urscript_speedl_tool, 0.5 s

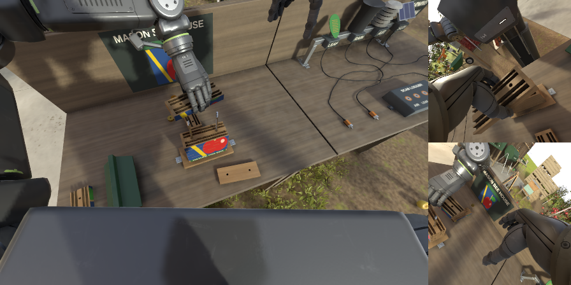R 152 164 362, 0 100 0, -64 0 77, 74, tips 13 -4 105, 17 83 105, 3 82 105, -11 82 102, -23 80 90. L -61 319 296, -1 100 1, -52 -1 86, 52, tips 12 -6 105, 18 -70 106, 3 -70 105, -10 -70 102, -23 -69 92. Base. Camera 566, 0 88 47, 100 0 0

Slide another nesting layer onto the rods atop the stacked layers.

speedl(in_tool([-0.001, 0.000, 0.000, 0.00, 0.00, 0.00]), a=5) # right
rq_move(20) # right
set_thumb([0.000, 0.000, 0.000]) # right
set_index([0.000, 0.000, 0.000]) # right
set_middle([0.000, 0.000, 0.000]) # right
set_ring([0.000, 0.000, 0.000]) # right
set_little([0.000, 0.000, 0.000]) # right
speedl(in_tool([0.000, -0.041, 0.017, 0.01, -0.01, 0.26]), a=5) # left
rq_move(136) # left
set_thumb([0.000, 0.000, 0.000]) # left
set_index([0.000, 0.000, 0.000]) # left
set_middle([0.000, 0.000, 0.000]) # left
set_ring([0.000, 0.000, 0.000]) # left
set_little([0.000, 0.000, 0.000]) # left
set_base([0.000, 0.000, 0.000])
